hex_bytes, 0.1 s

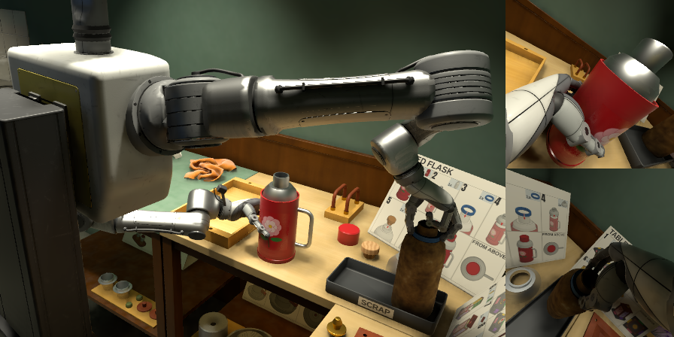R 427 518 907, 2 100 6, 95 0 -30, 54, tips 13 15 134, 26 86 135, 7 85 135, -11 44 69. L 93 651 1158, 82 34 -46, -49 0 -87, 104, tips 9 11 132, 25 -111 134, 7 -110 136, -10 -109 132. Base. Camera 752, 1 38 92, 100 -3 0

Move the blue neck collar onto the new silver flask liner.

800800800800800800A1A8008008008008008007FD7F47FE8008017EB800800800800800800203800800800800800800800800800800800800800800800
